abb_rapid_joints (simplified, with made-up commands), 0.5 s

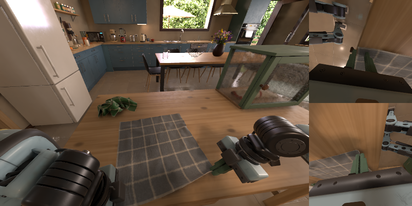R joints 112 79 -80 140 95 -69 -31, 360 -240 824, 6 39 -92, -100 1 -7, 2. L joints 127 35 -96 141 84 -75 20, 321 73 815, 2 -20 -98, 100 7 0, 25. Torso joints 296. Base. Head -8 35. Camera 235 -12 1214, 81 -11 -57, -14 -99 0
T_ROB_R: MoveAbsJ [111.6,79.5,-80.3,140.4,94.8,-68.5,-31.2], v10, fine, tool0;
T_ROB_R: g_MoveTo 2.2;
T_ROB_L: MoveAbsJ [127.2,34.9,-95.7,140.7,84.5,-74.7,20.2], v10, fine, tool0;
T_ROB_L: g_MoveTo 24.7;
Set_torso [296.2];
Set_base [0.0,0.0,0.0];
Set_head [-8.1,34.9];

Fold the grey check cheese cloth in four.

T_ROB_R: g_MoveTo 5.5;
T_ROB_L: MoveAbsJ [127.0,35.1,-95.7,139.6,85.0,-74.6,18.7], v10, fine, tool0;
T_ROB_L: g_MoveTo 13.5;
Set_base [0.1,-0.2,0.0];
Set_head [-8.0,35.1];
